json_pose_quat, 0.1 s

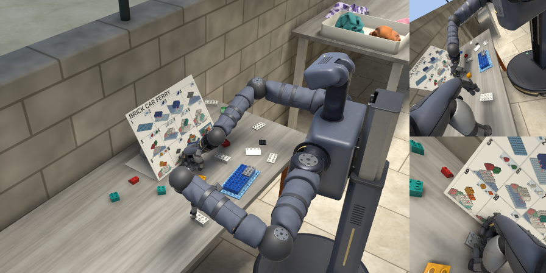R 560 83 3, 2 0 -100, 99 -10 2, 18, tips 17 24 107, 17 70 108, 6 43 74, -10 40 66, -22 39 59. L 358 420 163, 0 0 -100, -18 98 0, 76, tips 15 -1 124, 24 -93 125, 6 -93 125, -10 -40 66, -21 -39 60. Base. Camera -128 1362 1177, 36 -74 -57, -90 -44 0
{"right": {"position": [0.560, 0.083, 0.003], "rotation": [0.007, 0.743, 0.670, 0.007], "gripper": 0.018, "thumb": [0.017, 0.024, 0.107], "index": [0.017, 0.070, 0.108], "middle": [0.006, 0.043, 0.074], "ring": [-0.010, 0.040, 0.066], "little": [-0.022, 0.039, 0.059]}, "left": {"position": [0.358, 0.420, 0.163], "rotation": [0.002, 0.089, -0.996, -0.001], "gripper": 0.076, "thumb": [0.015, -0.001, 0.124], "index": [0.024, -0.093, 0.125], "middle": [0.006, -0.093, 0.125], "ring": [-0.010, -0.040, 0.066], "little": [-0.021, -0.039, 0.060]}, "base": [0.000, 0.000, 0.000]}

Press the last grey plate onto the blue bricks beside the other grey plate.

{"right": {"position": [0.561, 0.083, 0.003], "ring": [-0.010, 0.040, 0.065], "little": [-0.021, 0.039, 0.060]}, "left": {"ring": [-0.010, -0.040, 0.065], "little": [-0.022, -0.039, 0.059]}}
